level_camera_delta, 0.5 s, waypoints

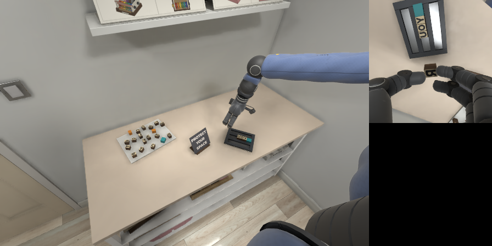R 260 674 689, -11 99 11, -59 3 -80, 15, tips 0 -21 159, 15 19 161, -15 16 159. Camera 812, 0 70 71, 100 0 0

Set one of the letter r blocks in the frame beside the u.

R548573497500488498486t500503498i500495498m500501500
